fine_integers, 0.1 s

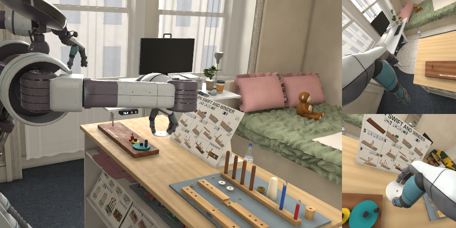R 698 45 143, 0 0 -100, 92 -40 0, 57, tips 21 20 153, 33 95 155, 9 100 155. L 454 576 382, 0 0 -100, -82 -57 0, 119, tips 21 14 152, 30 -130 154, 6 -130 154. Base. Camera -233 -1396 755, 54 79 -29, 84 -54 7
69832,4545,14322,-26291,-17176,8,5729,2116,1956,15332,3345,9461,15473,947,9990,15457,45352,57587,38214,27805,-14583,-16,11900,2149,1369,15189,2992,-12971,15356,581,-13022,15446,0,0,0

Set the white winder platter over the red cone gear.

68160,10047,13671,-25987,-17645,1,4185,2202,2759,15240,3305,9109,15436,933,9550,15354,45348,57596,38213,27799,-14583,15,11900,2149,1369,15189,2992,-12971,15356,581,-13022,15446,2,-9,1
